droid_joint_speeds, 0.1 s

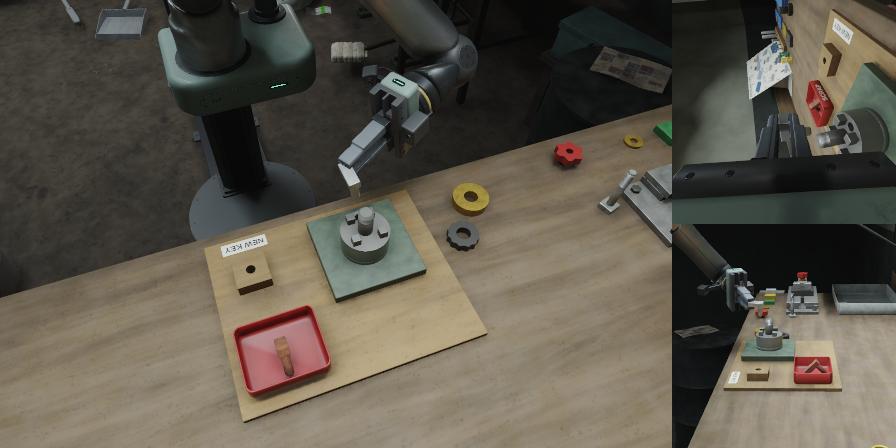R joints -13 43 31 98 -91 103 51, 586 116 154, 46 -87 -18, -6 17 -98, 11. Torso joints 451. Camera 995 -40 622, -56 18 -81, 33 94 -2

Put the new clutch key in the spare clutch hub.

[-0.45, 0.22, -0.57, -0.18, 0.12, 0.03, 0.10, 1.00, -0.004]
